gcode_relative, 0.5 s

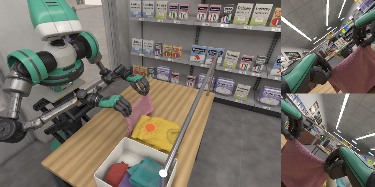R 581 -96 155, 66 17 -73, 70 19 69, 4, tips 16 40 122, 20 59 125, 4 59 125, -13 55 122, -27 57 109. L 577 77 156, 65 -18 -74, -71 19 -67, 0, tips 15 -43 122, 21 -59 125, 4 -58 125, -12 -54 121, -27 -56 109. Base. Camera 931 -614 666, -40 74 -55, 89 46 -2

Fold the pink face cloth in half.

T1 G91 G1 X-12.6 Y-6.3 Z-12.4 A-0.6 B1.2 C0.0 S0.0
T2 G91 G1 X-12.7 Y-6.8 Z-12.3 A0.6 B1.1 C0.0 S0.3
